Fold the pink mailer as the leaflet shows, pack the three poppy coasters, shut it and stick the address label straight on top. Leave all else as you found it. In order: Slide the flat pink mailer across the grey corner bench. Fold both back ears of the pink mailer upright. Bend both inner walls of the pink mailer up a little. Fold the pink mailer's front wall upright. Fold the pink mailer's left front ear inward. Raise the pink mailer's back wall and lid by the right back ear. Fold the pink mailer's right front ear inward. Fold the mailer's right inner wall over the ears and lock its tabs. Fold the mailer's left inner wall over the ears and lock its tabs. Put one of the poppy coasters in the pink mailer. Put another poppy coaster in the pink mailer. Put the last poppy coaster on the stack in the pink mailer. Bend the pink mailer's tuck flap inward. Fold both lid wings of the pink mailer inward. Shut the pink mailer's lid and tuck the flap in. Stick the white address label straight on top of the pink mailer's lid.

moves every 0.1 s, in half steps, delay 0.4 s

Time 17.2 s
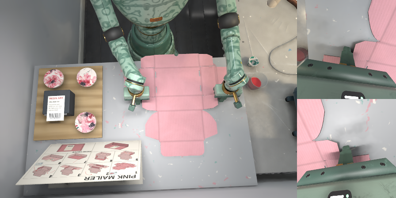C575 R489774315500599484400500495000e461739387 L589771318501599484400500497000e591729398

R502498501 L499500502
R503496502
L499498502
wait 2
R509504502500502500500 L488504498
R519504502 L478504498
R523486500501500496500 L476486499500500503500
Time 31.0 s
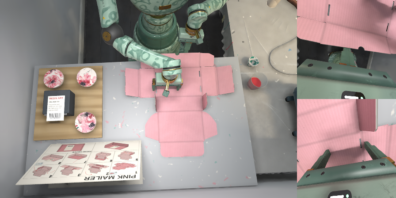C575 R523773333496599490400495496107e464720376 L548765377489592463401489502000e595745449

L504494444494504508500
L506506444495504509500
L507516449498502509500
L509522456501502506500
L509526463502500501500
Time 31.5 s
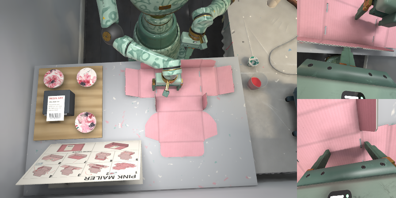C575 R523773333496599490400495497107e464720376 L547758363479588458402481507000e595742439

L510530472503500500500
L509530479506500499500
L509522489
L508518493
hold
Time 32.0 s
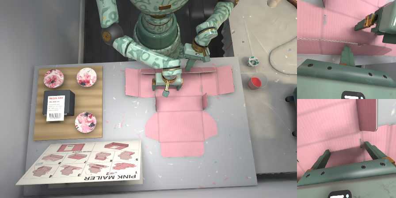C575 R523773333496599491400495497108e464720376 L549763352475587459403476509000e597741433

hold
L514490514505498497500
L522470533511498493500
L526466551514496488500
L529472564517494488500
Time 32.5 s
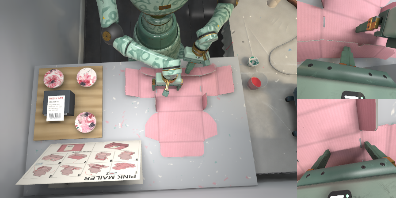C575 R523773333496599490400495497108e464720376 L549764351474588460404475509000e596740432

L539488570518496487500
L553504568517496485500
L568516559516496487500
L577528548516498490500
L577548523519498492500e535492530
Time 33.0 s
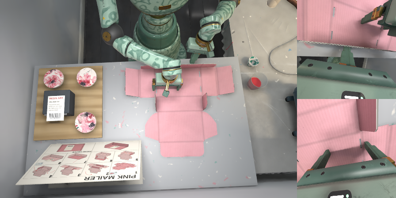C575 R523773333496599491400495497107e464720376 L556758364482594470402483503000e600740434

L568562495517498495500e513498513
L552542470505500497500e504498501
L539514454491500498500
L525500446485500503500
L510500442485502509500
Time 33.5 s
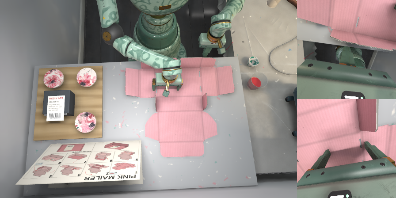C575 R523773333496599491400495497107e464720376 L574768372491598484400491499000e610738442

L492498440496504512500
L475498442506504515500
L457500448512502517500
L444500458513502516500
L439498477514502508500
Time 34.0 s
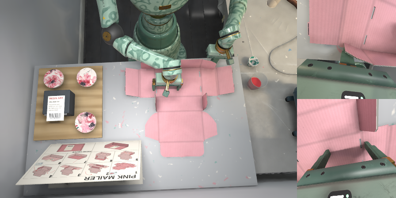C575 R523773333496599491400495496107e464720376 L580770360487596476401487501000e610737440

L442498492513500503500e460498463
L445500508514500501500
L448500517516500500500
L457498525513500500500
L466500529508500499500
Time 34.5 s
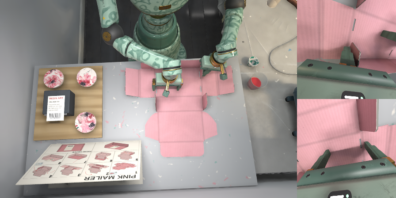C575 R523773333496599491400495496107e464720376 L566769350475596489403475501000e600735422

L478500528506500499500
L485500522
L496500512
L502500501
L519496479496500502500
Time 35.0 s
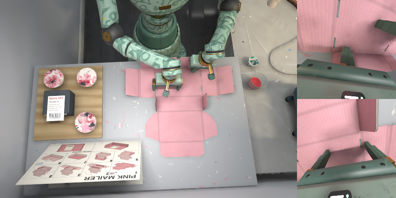C575 R523773333496599491400495496107e464720376 L556770355476597499403476498000e596735420

L538486459492500501500
L557468464486500502500e524490496
L569452481484500500500
L571434500484500500500
L563428511487500500500
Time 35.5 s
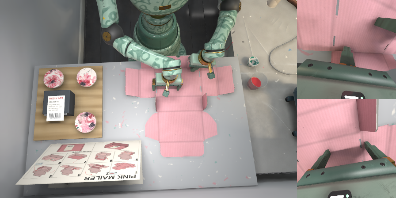C575 R523773333496599491400495496107e464720376 L557769354475597497403475499000e597735421

L537452511
L512484504
hold
hold
hold
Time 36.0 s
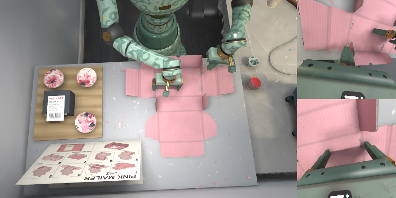C575 R523773333496599491400495496107e464720376 L574753353475596485403475502000e610730423

hold
hold
L501500498
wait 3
L474494487491494475536e473502479
L452492474479490455500
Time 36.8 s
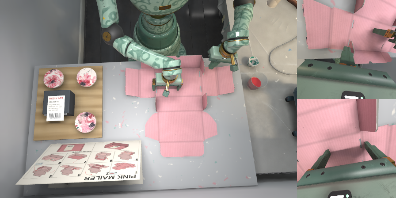C575 R523773333496599491400495496107e464720376 L574753352475596485403475502000e611730422

L457510474461490462500
L479536481447492480500e491536559
L496552489442496492500
L501554493444500496500
L500548497461502497500
L500540497480502499500
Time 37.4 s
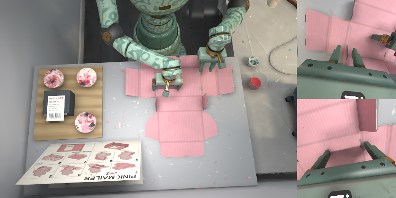C575 R523773333496600491400496496108e464720376 L567754348499594465400498497036e604734424

L502526488
L501512480
L503506474
L501508473
L501512473
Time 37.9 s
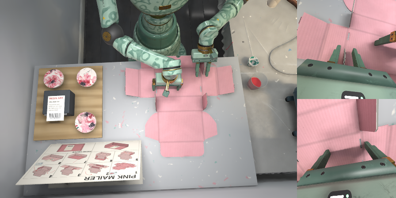C575 R523773333496599491400495496107e464720376 L566766346502577436400500497036e609737437

R496506502 L501516473
R496486502 L503520474
R498464503 L502522478
R499468502 L502518488
R499488502
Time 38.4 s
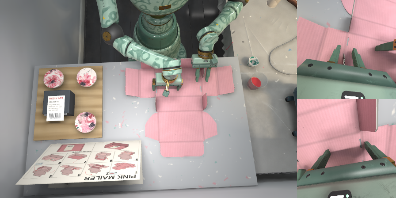C575 R523773333496599491400495497108e464720376 L567767339502577436400500497036e607736431

R498498499
L502512501
hold
hold
hold
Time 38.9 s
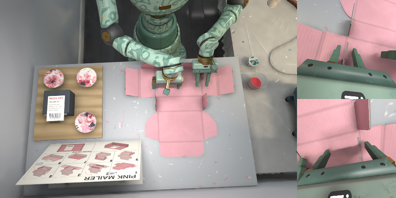C575 R523768334494599491400494496108e464718375 L567769335502578437400500497036e606736429

R501502498
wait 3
R465472495507500495460
R434448486515502491460
R433450459520502491460
R455468434523502493462
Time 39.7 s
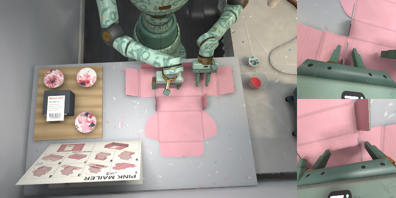C575 R523768333494599491400493496108e464718375 L567769335502578437400500497036e606736429

R481486418520500498500
R499500412513500500500
R501504434507500501500
R501500470
hold
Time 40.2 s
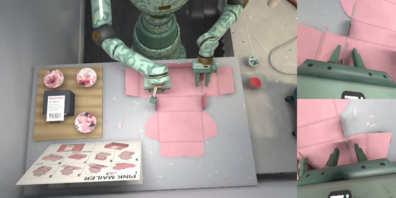C575 R511759325500600504400500497034e457712370 L567769335502578437400500497036e606736429

hold
R500502500497500500494
hold
R500500500500500500494
hold
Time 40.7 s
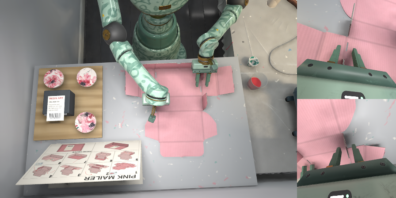C575 R510759312500599511400500496034e470702365 L567769335502578437400500497036e606736429

R501500498500500500494
hold
R500500500500500500494
hold
R500500500500500500497
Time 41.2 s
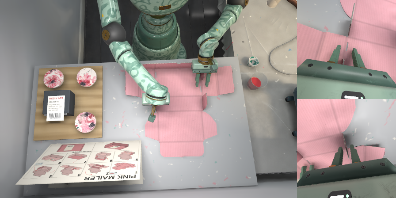C575 R510759312500599510400500496017e469702365 L567769335502578437400500497036e606736429

hold
R501500498500500500497
hold
R498500499
R500496503489502501500
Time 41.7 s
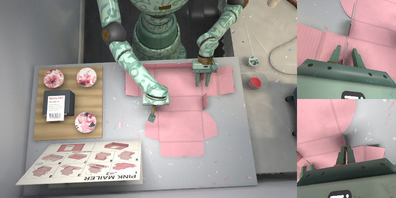C575 R510759312500599510400500496006e469702366 L567769335502578437400500497036e606736429

R500492510472502500500
R500488516457500499500
R500486523447500499500
R499486530442500500500
R498490534439500500500
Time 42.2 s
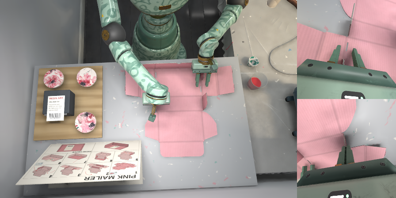C575 R511759313500600505400500497002e463707367 L567769335502578437400500497036e606736429

R500494536440500498500
R501498534446498498500
R501504534453498498500
R501510537472498500500
R503518541
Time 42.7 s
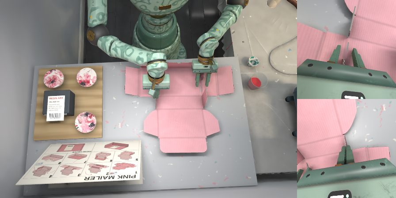C575 R510755320501589455400500498002e445720377 L567769335502578437400500497036e606736429

R504530544
R503542548510496500500
R501552544514496501500
R501558537516496502500
R501558524516496502500
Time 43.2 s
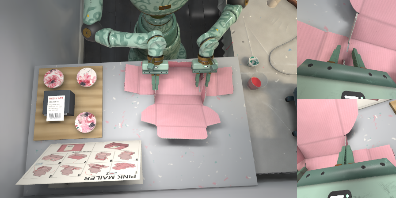C575 R510756329501571429400500499003e440727386 L567769335502578437400500497036e606735429

R501550511514496501500e494500501
R500534503e497496495
hold
hold
hold
